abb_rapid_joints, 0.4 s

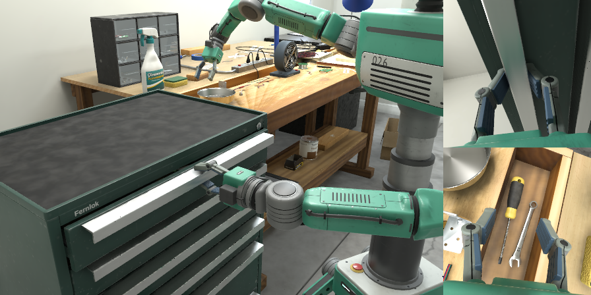R joints 119 42 -67 67 -100 90 -135, 369 -793 95, 53 36 -77, 55 -83 0, 58. L joints 54 22 117 68 -27 -24 -8, 694 10 67, 46 -89 1, 0 -1 -100, 20. Torso joints 293. Base. Camera 974 762 465, -37 -84 -39, -91 41 -1
T_ROB_R: MoveAbsJ [119.2,42.0,-66.7,67.2,-100.2,90.1,-135.4], vmax, fine, tool0;
T_ROB_R: g_MoveTo 57.6;
T_ROB_L: MoveAbsJ [54.2,21.7,117.1,67.7,-26.7,-23.8,-8.5], vmax, fine, tool0;
T_ROB_L: g_MoveTo 19.5;
Set_torso [292.5];
Set_base [0.0,0.0,0.0];

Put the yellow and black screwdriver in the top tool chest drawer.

T_ROB_L: MoveAbsJ [52.8,28.8,116.6,75.3,-26.4,-23.0,-6.7], vmax, fine, tool0;
T_ROB_L: g_MoveTo 0.0;
Set_base [-0.3,0.7,0.0];
